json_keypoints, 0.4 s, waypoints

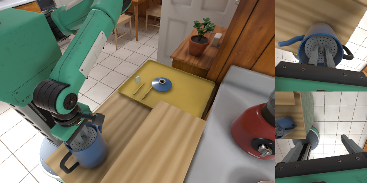R 449 -412 1205, 0 0 -100, 0 -100 0, 110. L 467 -135 997, 0 -1 -100, 0 -100 1, 17. Base. Camera 731 -258 1459, -28 61 -74, 92 40 -2
{"right": {"points": [448.8, -411.7, 1324.6, 448.6, -346.6, 1204.7, 448.5, -476.6, 1204.5]}, "left": {"points": [467.1, -134.3, 1117.2, 466.8, -153.8, 997.3, 466.8, -117.2, 997.0]}, "base": [0.0, 0.0, 0.000]}

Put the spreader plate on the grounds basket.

{"right": {"points": [449.0, -411.7, 1324.9, 448.9, -346.7, 1204.9, 448.8, -476.7, 1204.9]}, "left": {"points": [467.0, -135.0, 1111.4, 466.9, -163.7, 991.4, 466.9, -106.2, 991.4]}, "base": [0.4, 0.0, 0.000]}
